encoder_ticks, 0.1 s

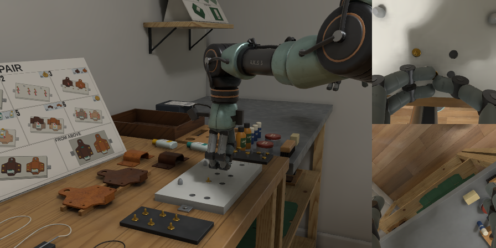R joints 25 0 83 0 -107 -90, 545 -237 180, 0 0 -100, 0 100 0, 126, tips 0 -75 146, 12 74 147, -12 74 147. L joints 1 13 88 12 -89 124, 420 317 42, 0 0 -100, 57 -82 0, 0, tips 0 7 129, 12 -7 131, -12 -6 130. Torso joints 917. Base. Camera -247 785 326, 85 -48 -22, -49 -87 0
2332,2046,2987,2045,825,1024,126,0,-75,146,12,74,147,-12,74,147,2055,2191,3050,2190,1038,3459,0,0,7,129,12,-7,131,-12,-6,130,917,0,0,2048

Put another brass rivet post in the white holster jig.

2332,2047,2987,2046,825,1024,126,0,-75,146,12,74,147,-12,74,147,2126,2114,2981,2112,1038,3455,0,0,6,129,12,-5,130,-12,-6,130,917,0,0,2048
